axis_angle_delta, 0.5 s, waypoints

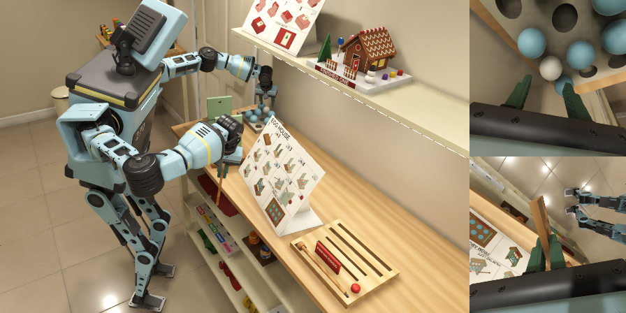R 457 -215 216, -14 11 -98, -99 -7 13, 9. L 571 617 87, 8 33 -94, -98 19 -1, 53. Base. Camera 630 -1192 999, -11 81 -58, 99 14 1

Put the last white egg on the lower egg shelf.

right position: 0.0 0.0 0.0; rotation: 1.00 -0.03 -0.01 0.1; gripper: 0.0
left position: -0.2 -0.1 -3.7; rotation: 0.81 -0.58 0.13 0.2
base: 0.0 0.0 0.0
